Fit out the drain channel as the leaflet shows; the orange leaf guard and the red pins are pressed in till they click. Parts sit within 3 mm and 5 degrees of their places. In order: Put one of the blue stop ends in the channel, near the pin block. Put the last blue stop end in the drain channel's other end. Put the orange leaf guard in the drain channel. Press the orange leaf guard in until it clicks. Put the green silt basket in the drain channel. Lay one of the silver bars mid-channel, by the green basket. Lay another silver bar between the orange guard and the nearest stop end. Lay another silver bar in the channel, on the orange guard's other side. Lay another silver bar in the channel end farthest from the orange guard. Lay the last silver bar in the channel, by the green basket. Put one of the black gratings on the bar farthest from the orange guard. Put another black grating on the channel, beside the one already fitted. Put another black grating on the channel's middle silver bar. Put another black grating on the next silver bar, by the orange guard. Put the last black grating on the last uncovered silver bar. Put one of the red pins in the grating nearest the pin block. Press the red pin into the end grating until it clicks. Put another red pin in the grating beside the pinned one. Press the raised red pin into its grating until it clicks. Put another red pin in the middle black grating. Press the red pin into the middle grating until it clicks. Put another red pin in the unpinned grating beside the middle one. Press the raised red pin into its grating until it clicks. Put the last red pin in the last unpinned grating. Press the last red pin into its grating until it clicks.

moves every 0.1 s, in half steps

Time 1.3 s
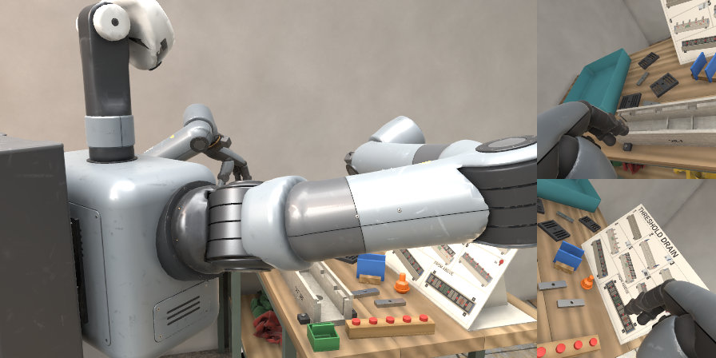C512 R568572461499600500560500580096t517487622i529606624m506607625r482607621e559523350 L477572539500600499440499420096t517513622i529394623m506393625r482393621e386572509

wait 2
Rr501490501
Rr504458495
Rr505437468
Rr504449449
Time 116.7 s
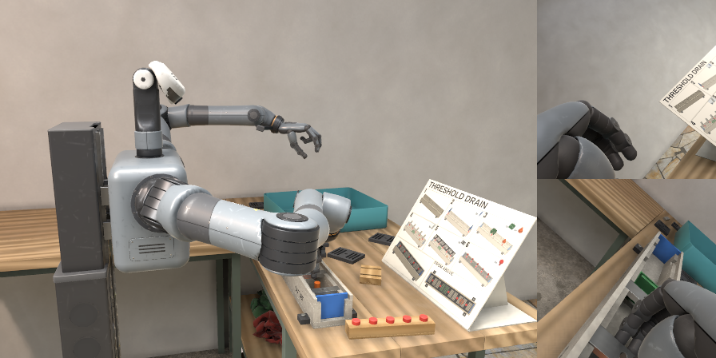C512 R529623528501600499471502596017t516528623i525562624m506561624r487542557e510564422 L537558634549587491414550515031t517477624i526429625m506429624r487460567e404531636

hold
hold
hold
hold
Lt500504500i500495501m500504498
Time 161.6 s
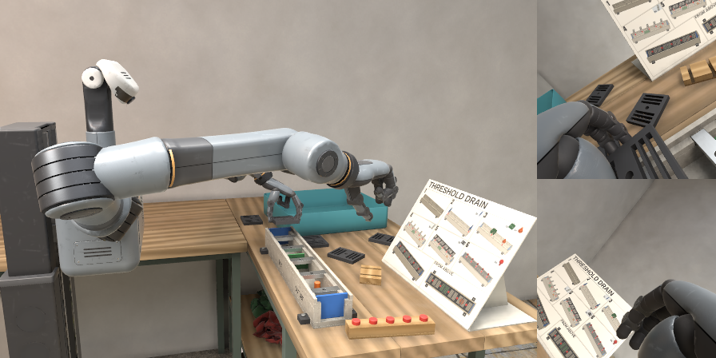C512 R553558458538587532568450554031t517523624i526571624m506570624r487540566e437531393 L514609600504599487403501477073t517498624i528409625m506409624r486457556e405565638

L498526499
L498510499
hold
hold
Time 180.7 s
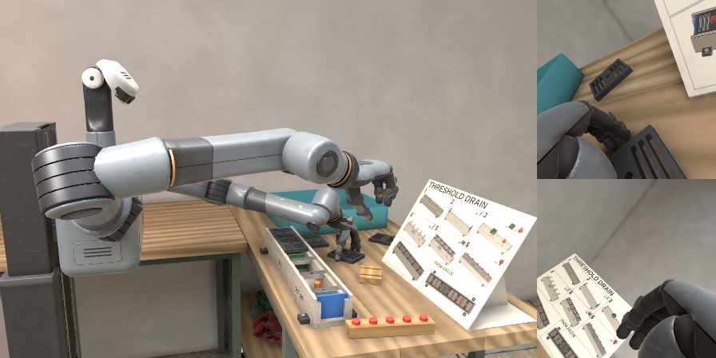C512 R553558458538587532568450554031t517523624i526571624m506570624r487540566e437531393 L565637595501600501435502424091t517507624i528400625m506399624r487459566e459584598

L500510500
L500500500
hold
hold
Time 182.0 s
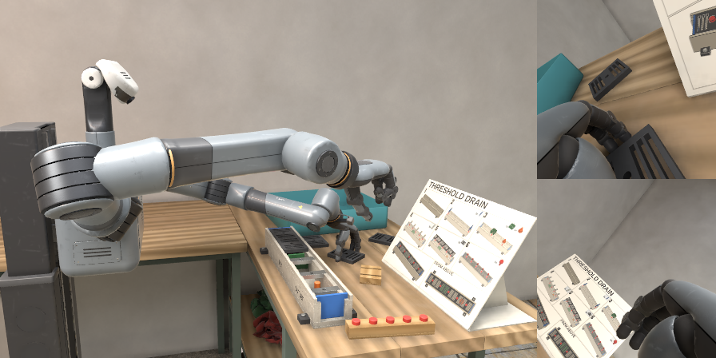C512 R553558458538587532568450554031t517523624i526571624m506570624r487540566e437531393 L565637595501600501434502425082t517503623i528406625m506405624r487459566e459584598

Lt500493501i500504500m500506501
Lt500492500i499506500m500506500
Lt500492500i500502500m500501500
L499504502t500498500i500501500
Lt500490501i500504501m500504500r500500499
Lt501482501i499510501m500509500r500500497
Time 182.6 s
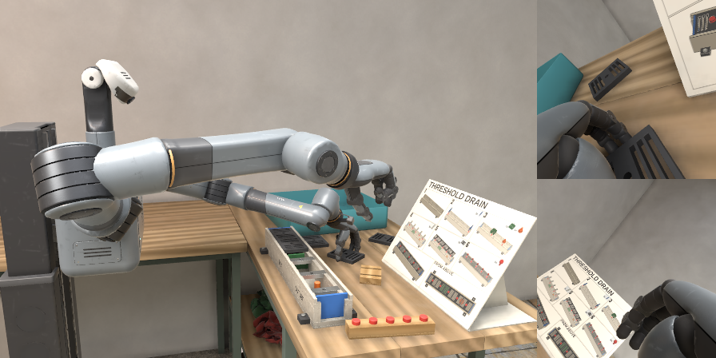C512 R553558458538587532568450554031t517523624i526571624m506570624r487540566e437531393 L565637595501600501434502424075t517500623i528409625m506408624r487459566e459584598

Lt501476500i499513500m500512499
Lt501476500m500510499r500500497
Lt501475499m500511499r500500497
hold
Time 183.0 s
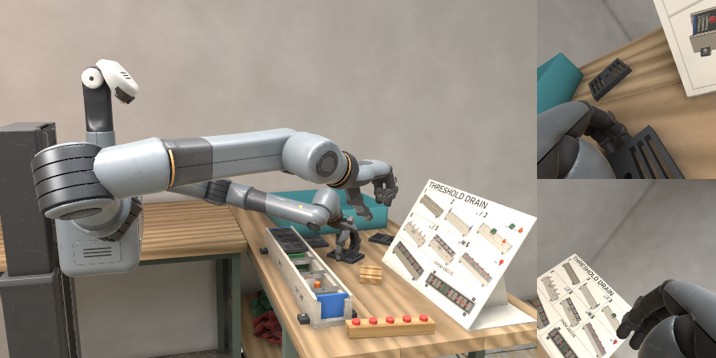C512 R553558458538587532568450554031t517523624i526571624m506570624r487540566e437531393 L565637595501600501435501424073t516499623i528410625m506410624r487459562e459584598

Lr500500497
hold
L500502503r500499497
L500484503
L496462499
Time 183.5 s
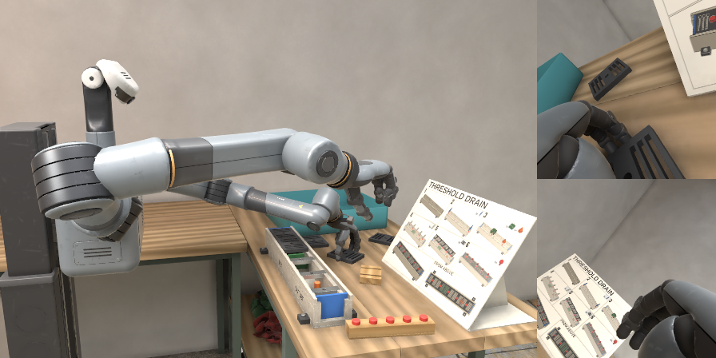C512 R553558458538587532568450554031t517523624i526571624m506570624r487540566e437531393 L565636595501600501435501424073t516499623i528410624m506409624r487459558e459584599

L483430483r500499498
L465408465
L447410445
L435424431e489486525
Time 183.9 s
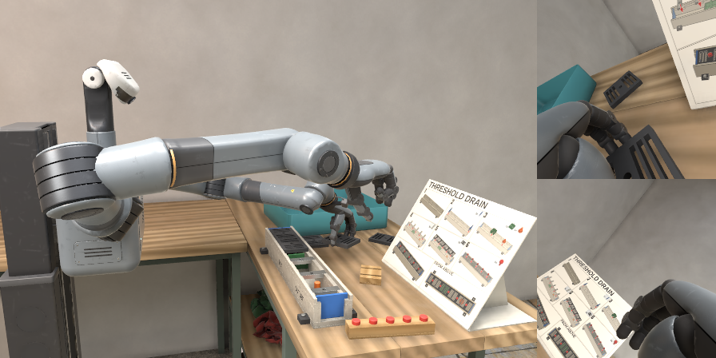C512 R553558458538587532568450554031t517523624i526571624m506570624r487540566e437531393 L558620588502600501435502424073t516498623i528410624m506409624r486458556e457581604

L437440436e492488519
L448450447
L460462461
L474472472
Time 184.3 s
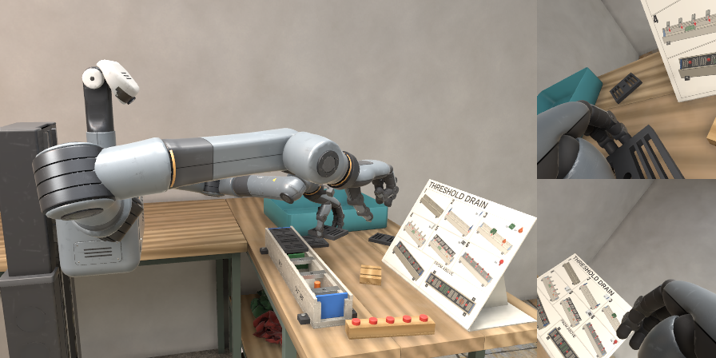C512 R553558458538587532568450554031t517523624i526571624m506570624r487540566e437531393 L547610576502600502435502424073t516498623i528410624m506409624r486458556e455580607

L486484486
hold
hold
Lt503476499
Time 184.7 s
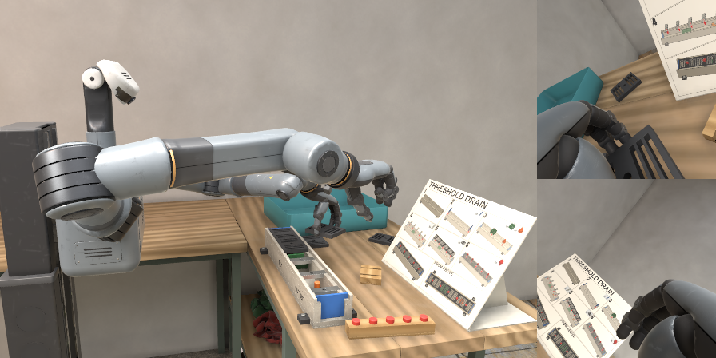C512 R553558458538587532568450554031t517523624i526571624m506570624r487540566e437531393 L545608574501600501435502424073t516498623i528410624m506409624r486458556e456580607

hold
R498490499e500490500 L498488499e500488500
R498476499e500476500 L498472499e500474500
R497462500e500464500 L500458500e500462500
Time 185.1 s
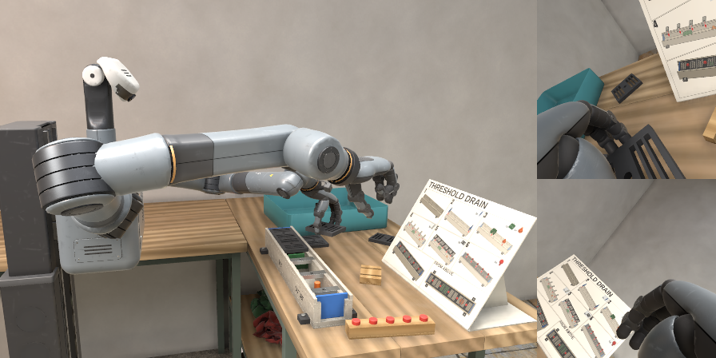C512 R553555458538587532568450554031t517523624i526571624m506570624r487540566e437529393 L545606574501600501435502424073t517498623i528409624m506409624r486458556e456577607

R497450500e500458500 L497448500e500456500
R497446500e500458500 L497444500e502452501
R498454499e500460500 L500450500e502456501
R500462500e500460500 L500458500e500460500
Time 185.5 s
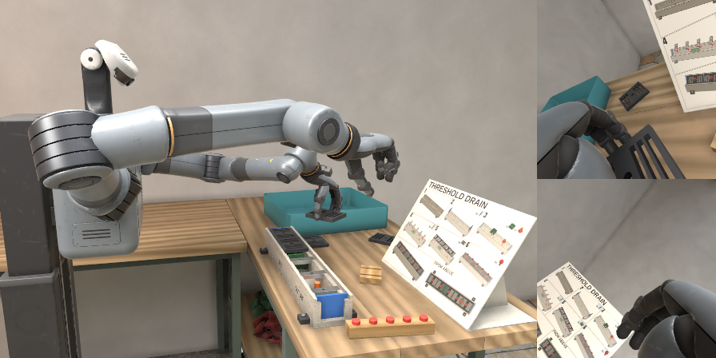C512 R553545458538587532568450554031t517523624i526571624m506570624r487540566e437520393 L545595574501600501435502424073t517498623i528409624m506409624r486458556e456567607

R500460500e500460500 L498458499e500460500
R498462499e500460500 L498460499e500462500
R498460499e500460500 L498458499e500460500
R497466500e500460500 L498464499e499462502
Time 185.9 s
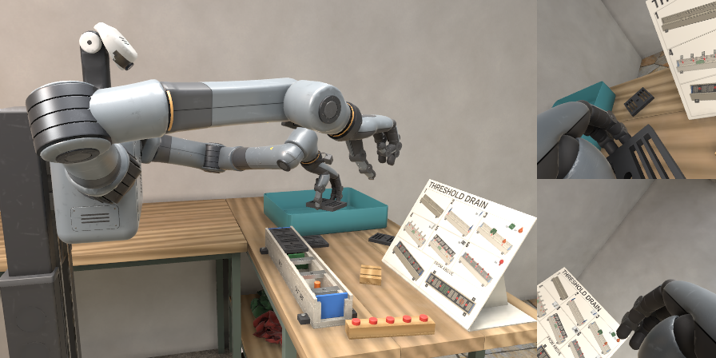C512 R553536458538587532568450554031t517523624i526571624m506570624r487540566e437511393 L545586574501600501435502424073t517498623i528409624m506409624r486458556e456559607

R497480500e500468500 L500478500e499472502
L499492502
hold
R500500500 Lt501476499i499512500
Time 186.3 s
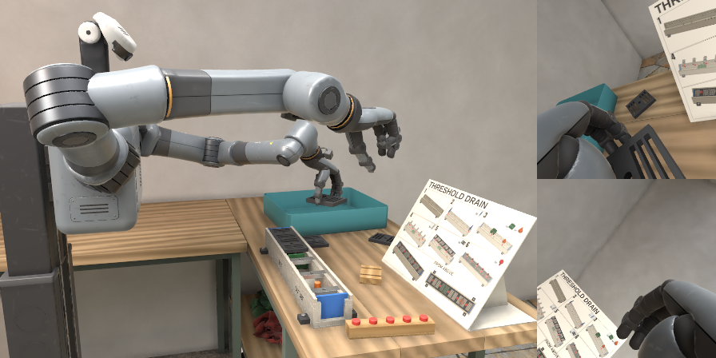C512 R553534458538587532568450554031t517523624i526571624m506570624r487540566e437507393 L545584574501600501435502424073t517498623i528409624m506409624r486458556e456555607

hold
hold
L485508487497510497500
L471526473495522496500
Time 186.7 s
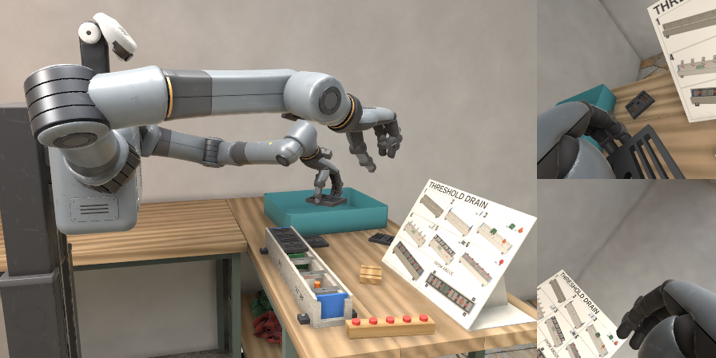C512 R553534458538587532568450554031t517523624i526571624m506570624r487540566e437507393 L544585573502600500432501426073t517498623i528409624m506409624r486458556e454556608

L454546455493536496500
L441558442491548495500
L435566437490554494500
L437566436490554494500e442532534
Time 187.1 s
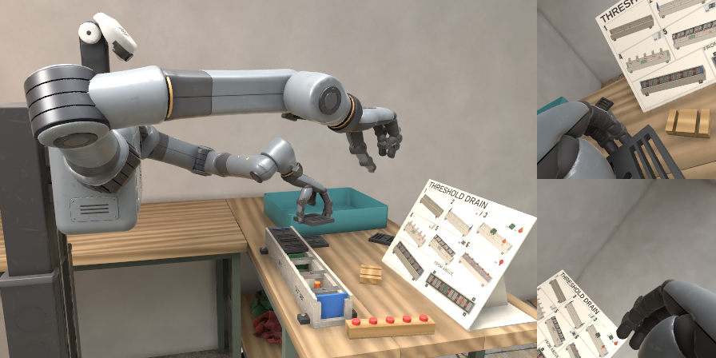C512 R553534458538587532568450554031t517523624i526571624m506570624r487540566e437507393 L533598561504600493412501453073t517498623i528409624m506409624r486458556e444565615

L450562447491542495500e454524524
L463560460491530498500e464522514
L480548478496518499500
L491534492498508499500
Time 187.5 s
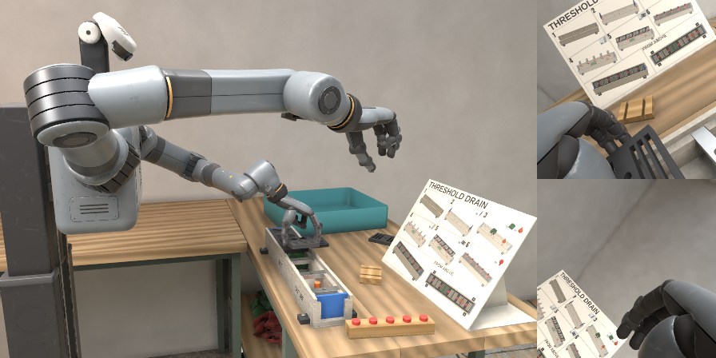C512 R553534458538587532568450554031t517523624i526571624m506570624r487540566e437507393 L524611552505599487403501476073t516498623i528409624m506409624r486458556e436570619

L498516499
hold
hold
hold
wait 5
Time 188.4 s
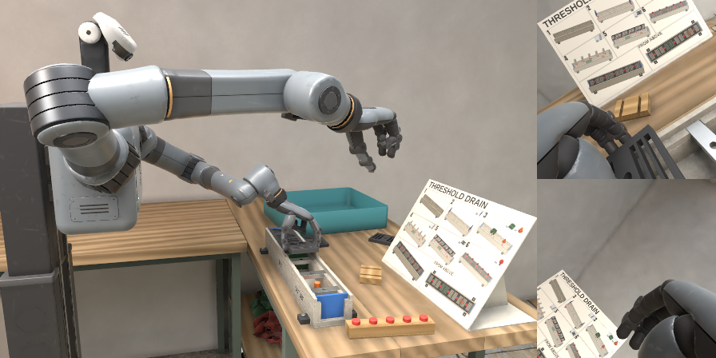C512 R553534458538587532568450554031t517523624i526571624m506570624r487540566e437507393 L524614551505599487403502477073t516498623i528409624m506409624r486458556e435571619

L500502500502500501500
L500506500
L500506500
L500506500
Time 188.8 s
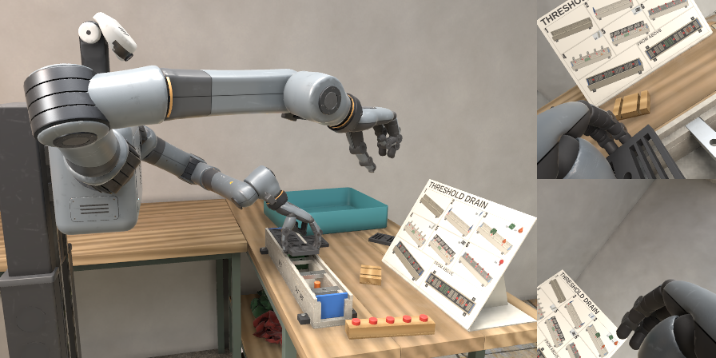C512 R553534458538587532568450554031t517523624i526571624m506570624r487540566e437507393 L525615552504599487403501477073t516498623i528409624m506409624r486458556e435571618

L500506500
L497506500
L497506500
L498508499
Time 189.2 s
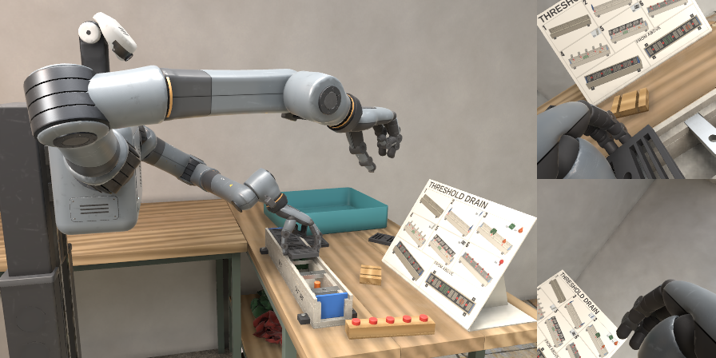C512 R553534458538587532568450554031t517523624i526571624m506570624r487540566e437507393 L524617552504599487403501477073t516498623i528409624m506409624r486458556e435572618

L500506500
L500496500
L500496500
hold
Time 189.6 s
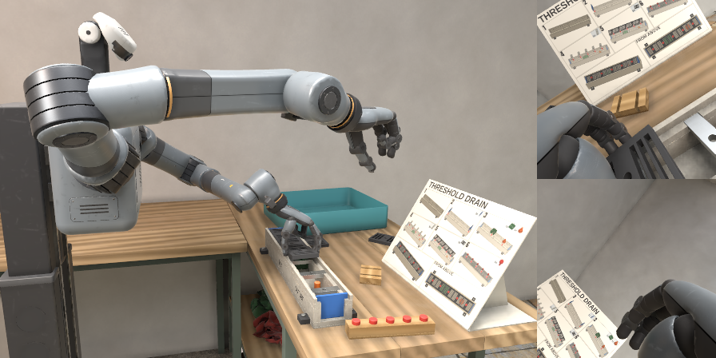C512 R553534458538587532568450554031t517523624i526571624m506570624r487540566e437507393 L525617552504599487403501477073t516498623i528409624m506409624r486458556e435572618

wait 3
Lt502478499m500511499
L498500499t501489501i500506501m500505500
Lt499500500i500499500m500499500
Lt500501500
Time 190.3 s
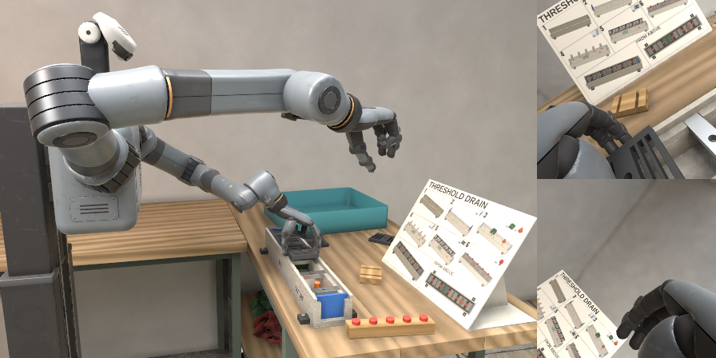C512 R553534458538587532568450554031t517523624i526571624m506570624r487540566e437507393 L524617551505599487403501477074t516500623i528409625m506409624r486458556e435572618

Lt500501500i500498500m500498500
Lt500502500i500497500m500498500r500500501
Lt500506500i501493500m500493500r500501505
Lt501505500m500494500
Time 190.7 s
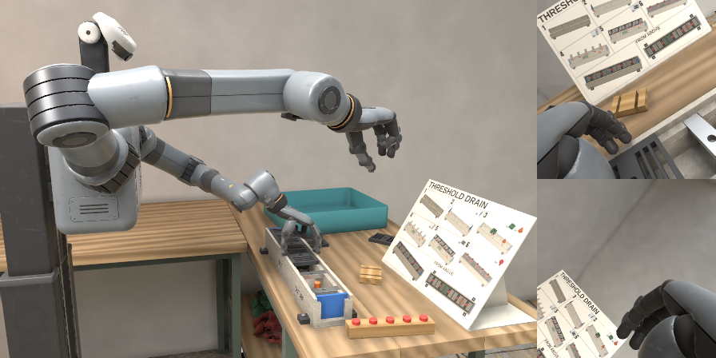C512 R553534458538587532568450554031t517523624i526571624m506570624r487540566e437507393 L524617551504599487403501477081t516502623i528405625m506405624r487458558e435572618

Lr500501505
Lr500501505
Lr500501505
hold
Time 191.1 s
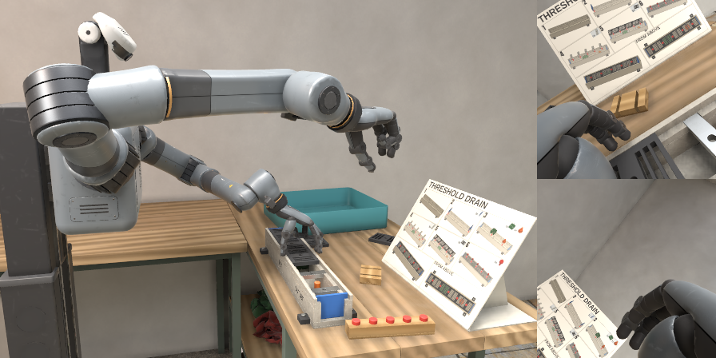C512 R553534458538587532568450554031t517523624i526571624m506570624r487540566e437507393 L524617551504599487403501477088t517506623i528401624m506401624r487460565e435572618

hold
hold
L499496502i500501500
L500476503
L502456513t500501500i500498500m500498500
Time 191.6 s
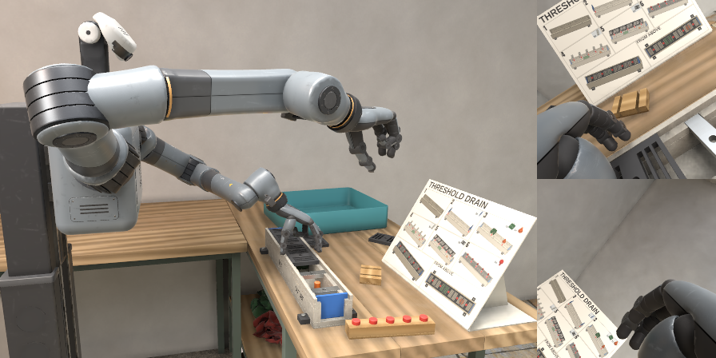C512 R553534458538587532568450554031t517523624i526571624m506570624r487540566e437507393 L524615552504599487403501476088t517506623i528402625m506401624r487460566e435571618

L511456546502500501500
L520468585504500501500
L526488606506500502500
L528502616506500502500e471464534
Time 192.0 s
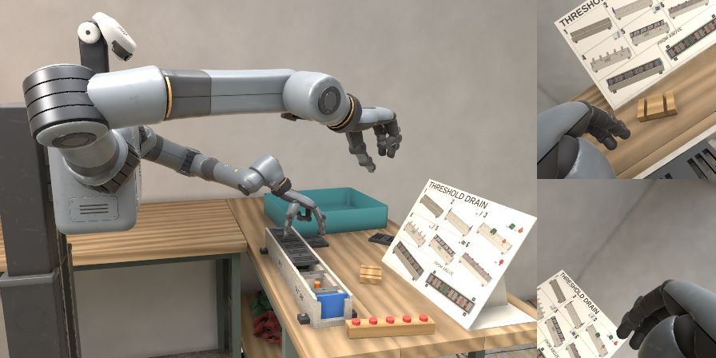C512 R553534458538587532568450554031t517523624i526571624m506570624r487540566e437507393 L528609568503599490403501476091t517507623i529399624m506400624r487460566e431565624

L528508618507500501500e473466529
L528506618507500501500e475472523
L526508617506500500500e480478517
L528508616506500500500e487480512
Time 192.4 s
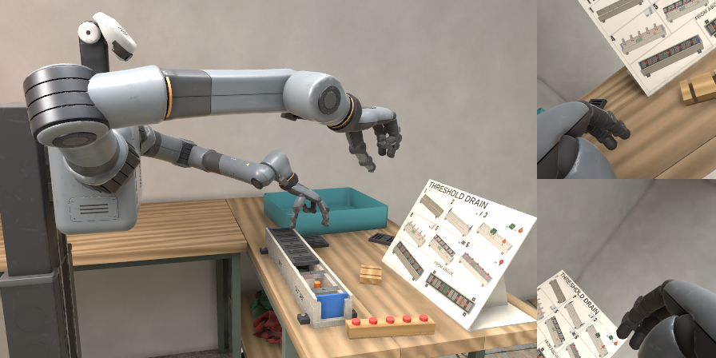C512 R553534458538587532568450554031t517523624i526571624m506570624r487540566e437507393 L534610594502600494403501477091t517507623i529399624m506400624r487460566e426559629

L528510618507500501500e496482507
L528514616507500501500
L525530597
L519548579503500500500
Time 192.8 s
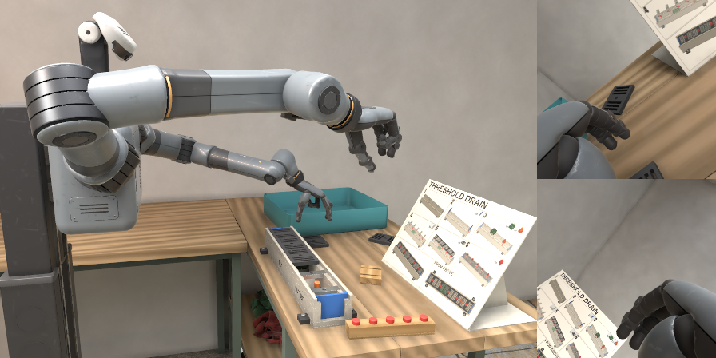C512 R553534458538587532568450554031t517523624i526571624m506570624r487540566e437507393 L540614619502600498403501477091t517507623i529399624m506400624r487460566e426556630

L511564554504500501500
L507568529
L502558513
L502540504
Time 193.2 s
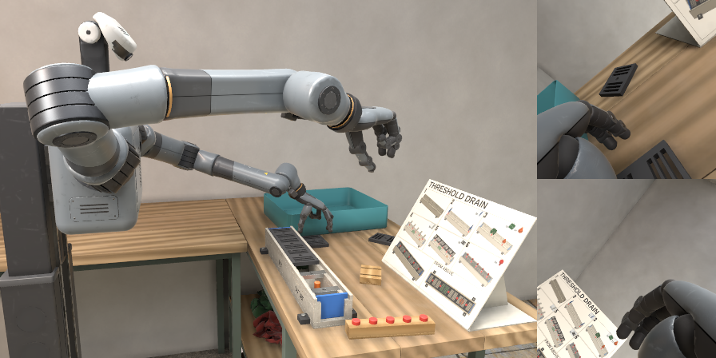C512 R553534458538587532568450554031t517523624i526571624m506570624r487540566e437507393 L541628627501600500403501477091t517507623i529399624m506400624r487460566e429562627

L500520500
hold
hold
L500500500
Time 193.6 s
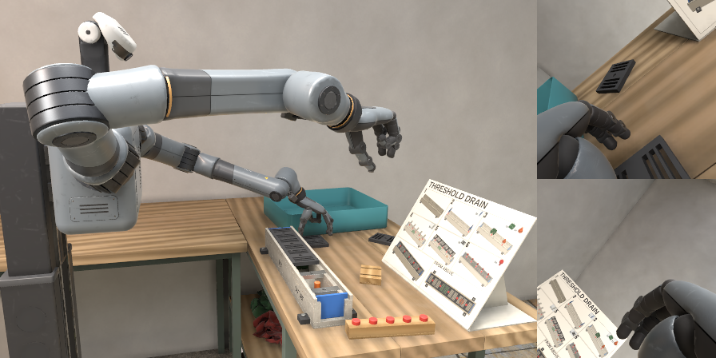C512 R553534458538587532568450554031t517523624i526571624m506570624r487540566e437507393 L542630627501600500403501477091t517507623i529399624m506400624r487460566e429563626

L500504500
L498508499
L498510499501498498500
L498510499
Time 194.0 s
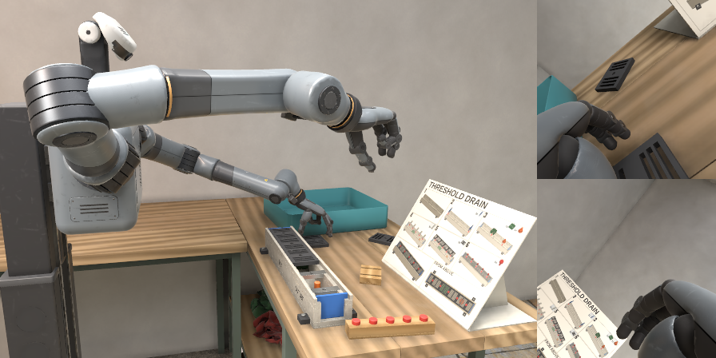C512 R553534458538587532568450554031t517523624i526571624m506570624r487540566e437507393 L541632627502600501403502476091t517507623i529399624m506400624r487460566e429564626

L500510500
L500510500
L500510500
L500510500
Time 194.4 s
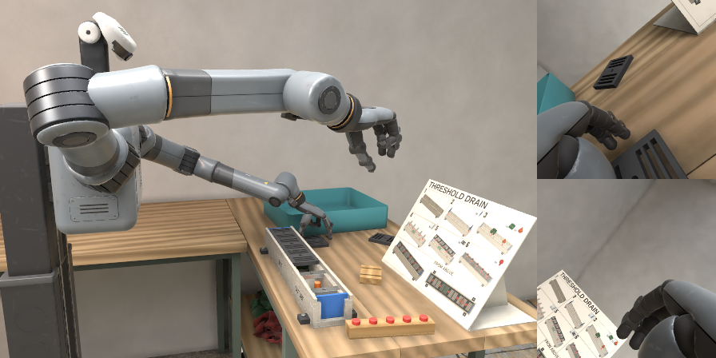C512 R553534458538587532568450554031t517523624i526571624m506570624r487540566e437507393 L541634627502600501403502476091t517507623i529399624m506400624r487460566e429565625

L500510500
L500510500
L500508500
L499510502
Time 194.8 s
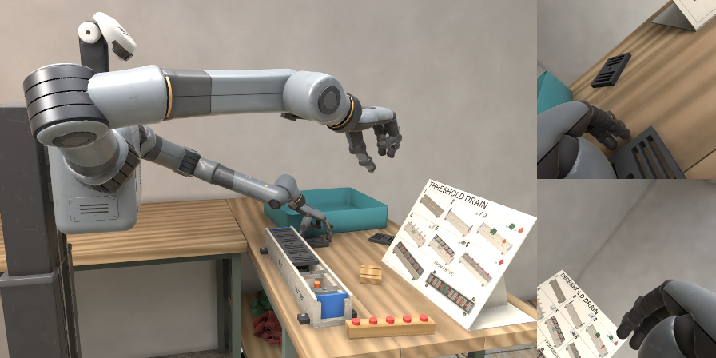C512 R553534458538587532568450554031t517523624i526571624m506570624r487540566e437507393 L541636627502600501403502476091t517507623i529399624m506400624r487460566e429566624

L499510502
L498510499
L498500499
hold
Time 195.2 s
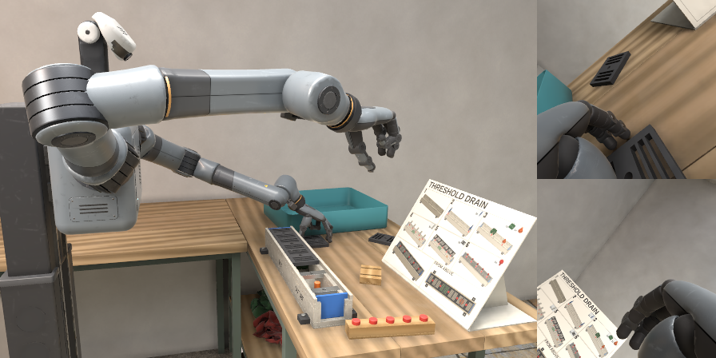C512 R553534458538587532568450554031t517523624i526571624m506570624r487540566e437507393 L541637627502600501403502476091t517507623i529399624m506399624r487460566e429566624

hold
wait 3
L500502500
L500504500t500496501i500504500m500503500
Lt500493500i499506500m500506500
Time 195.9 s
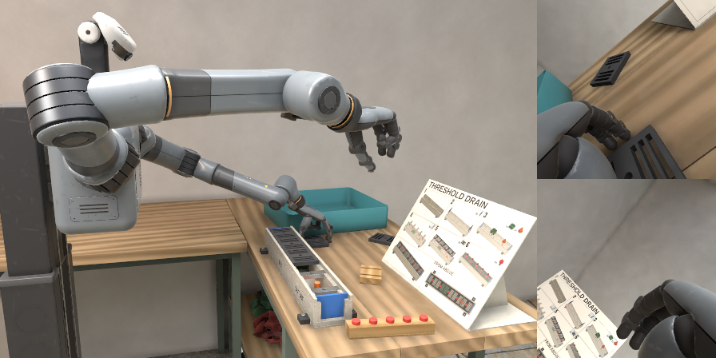C512 R553534458538587532568450554031t517523624i526571624m506570624r487540566e437507393 L541637627502600501403502476089t517507623i528402625m506400624r487460566e429567624

hold
Li499505500m500506500
Lt500492500i499506500m500506500
Lt500492500i499506500m500505500
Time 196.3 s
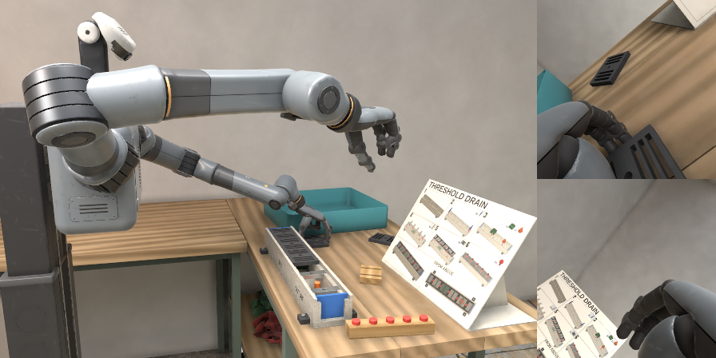C512 R553534458538587532568450554031t517523624i526571624m506570624r487540566e437507393 L541637627501600501403502476077t516501623i528409624m506408624r487460566e429566624

Lt500492500i500501500m500505500
Lt500493501i500502500m500502500
Lt501485501i500507501m500506500r500500498
Lt501477500i499511500m500510499r500500497
Lt501474500i499511501m500511500
Li499511500m500510499r500500497
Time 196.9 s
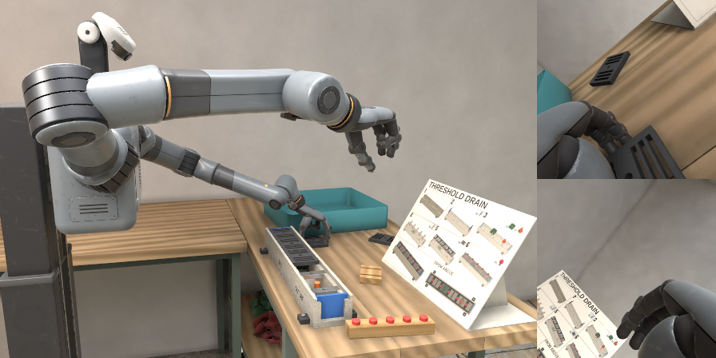C512 R553534458538587532568450554031t517523624i526571624m506570624r487540566e437507393 L541637627501600501403501476073t516500623i527410625m506410624r487460563e430566624

Lt502474499i499511500m500510499r500500497
hold
Lr500500497
L502502501
L502486501
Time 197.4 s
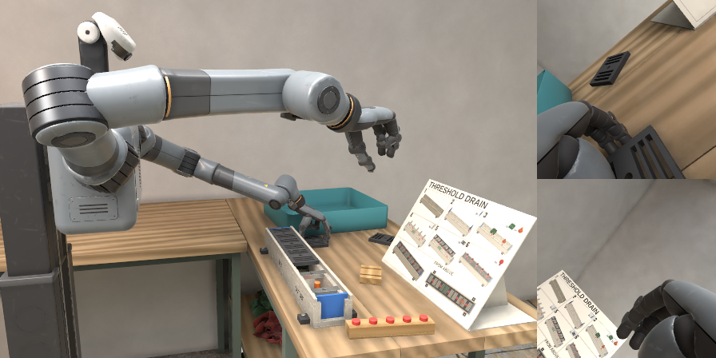C512 R553534458538587532568450554031t517523624i526571624m506570624r487540566e437507393 L541637627501600501403501476073t516499623i527411625m506410624r487460559e430566624

L500464500r500499498
L501426493
L498396480498500499500
L493396449i499512500m500511499r500499499
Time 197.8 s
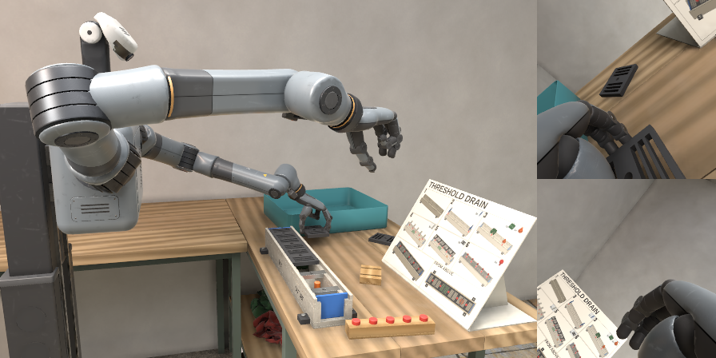C512 R553534458538587532568450554031t517523624i526571624m506570624r487540566e437507393 L541624625502600500403502476073t516499623i528410625m506410624r487459558e427561628

L489418420497500500500
L487452397496500499500e500492503
L488474387496500499500e508506494
L486488381496502499500e514518486
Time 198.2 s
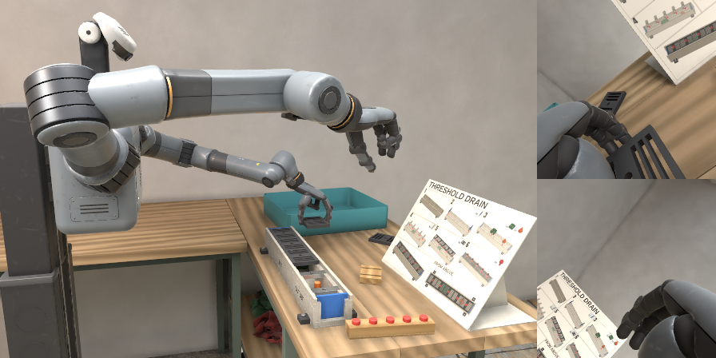C512 R553534458538587532568450554031t517523624i526571624m506570624r487540566e437507393 L539612604502600498403502476073t516499623i528410625m506410624r487458557e427560628

L485490382494500498500e520518483
L483492381493500499500
L485490382
L486490383496500499500
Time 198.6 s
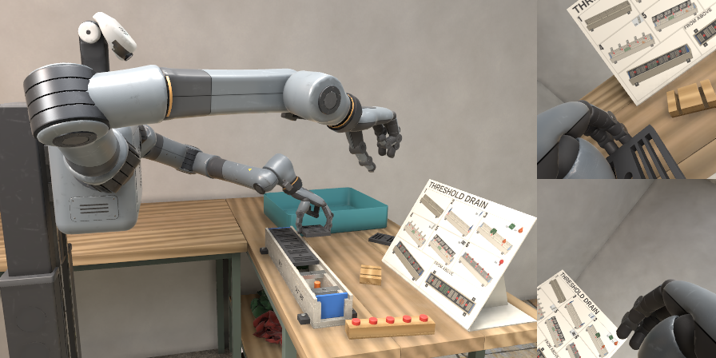C512 R553534458538587532568450554031t517523624i526571624m506570624r487540566e437507393 L536611578503600494403502476073t516499623i528410625m506410624r487458557e433565623

L485490382496500499500
L484492384494502500500e539520460
L485492382493502499500e542518454
L486490383e543520447
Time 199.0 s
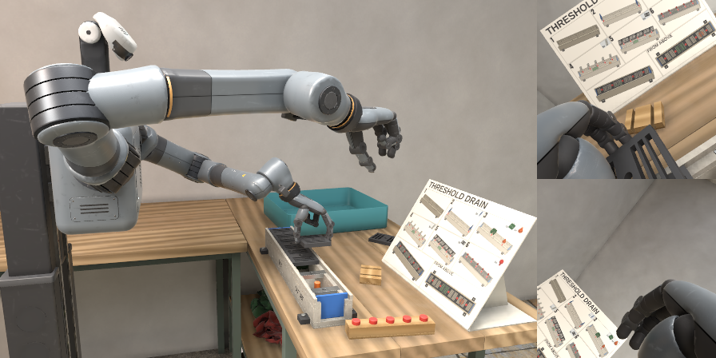C512 R553534458538587532568450554031t517523624i526571624m506570624r487540566e437507393 L533610552504599490403502476073t516499623i528410625m506410624r487458557e441570614

L485492388496500499500e542518444
L487502405496500499500e533516449
L490514426496500499500e522516456
L495522456
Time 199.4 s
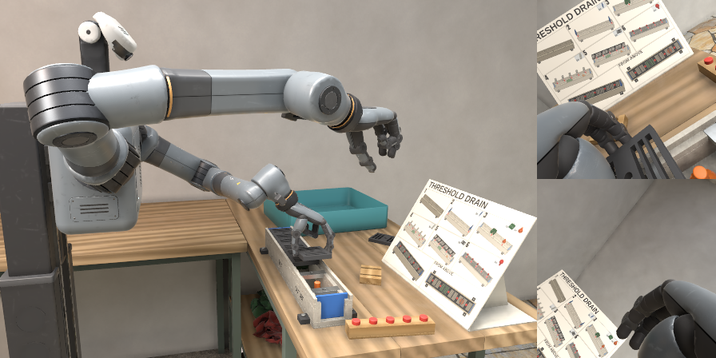C512 R553534457538587532568450554031t517523624i526571624m506570624r487540566e437507393 L531611530505599487403502476073t516499623i528410625m506410624r487458557e448574603

L497526482
L497516497
hold
hold
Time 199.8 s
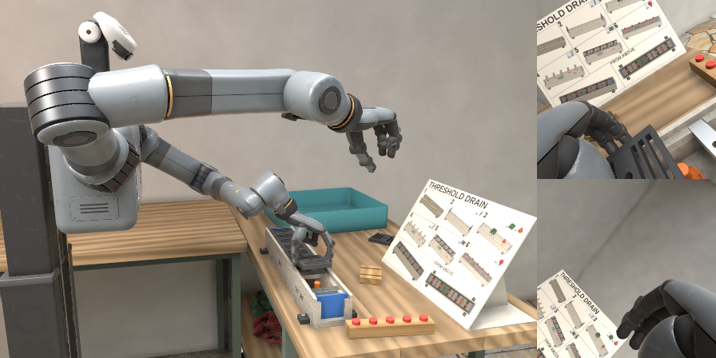C512 R553534458538587532568450554031t517523624i526571624m506570624r487540566e437506393 L530615528505599487403502476073t516499623i528410625m506410624r487458557e448576601

hold
L500498500
L500502500
L498504499500498500500
L497506497
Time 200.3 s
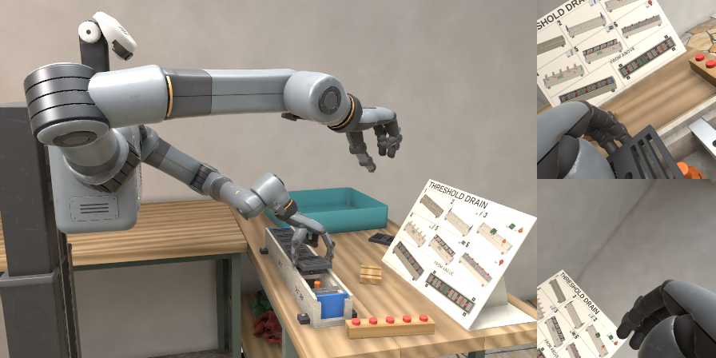C512 R553534458538587532568450554031t517523624i526571624m506570624r487540566e437506393 L530616528505599487403502476073t516499623i528410625m506410624r487458557e448576601

L498508499
L500508500
L500506500
L499506502
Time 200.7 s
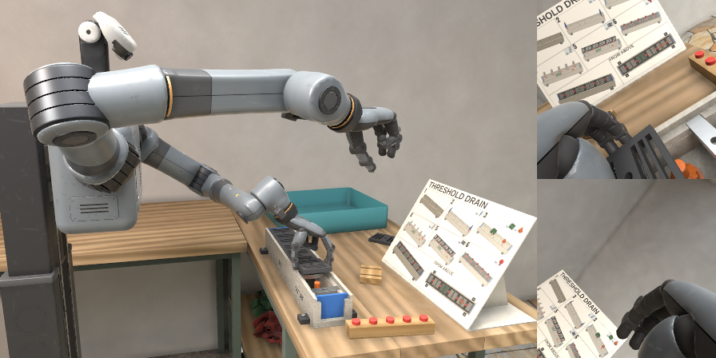C512 R553534458538587532568450554031t517523624i526571624m506570624r487540566e437506393 L531618528505599487403502475073t516499623i528410625m506410624r487458557e448577600

L497510500
L500496500
hold
hold
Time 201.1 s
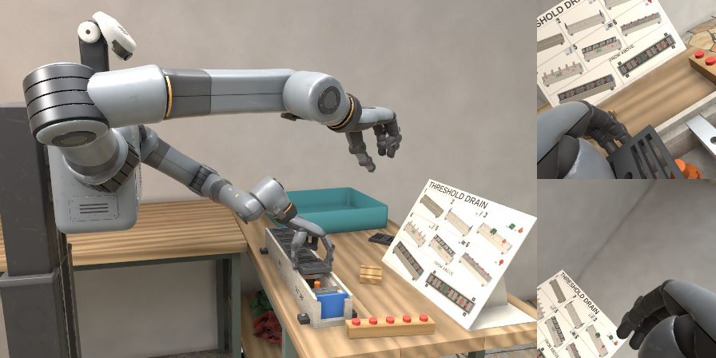C512 R553534458538587532568450554031t517523624i526571624m506570624r487540566e437507393 L531618528505599487403502475073t516499623i528410625m506410624r487458557e448577600

hold
hold
hold
L499500502t502485500i499507500m500507499
Lt500498500i500501500m500501500
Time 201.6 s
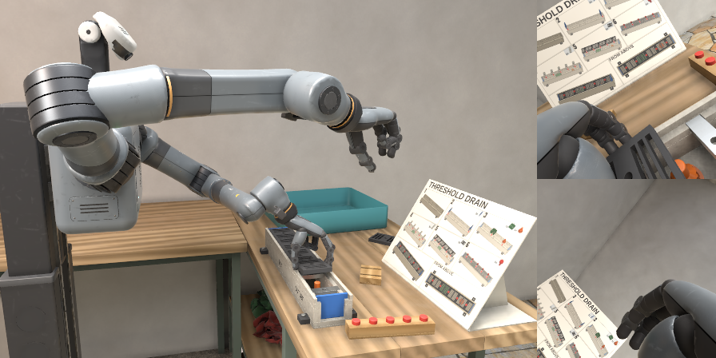C512 R553534458538587532568450554031t517523624i526571624m506570624r487540566e437506393 L530618528505599487403502475073t516499623i528410625m506409624r487458557e448577600

Lt500501500i500499500m500499500
Lt500501500i500499500m500498500
Lt500501500i500498500m500498500
L500500500t500505500i500495500m500495500r500501503
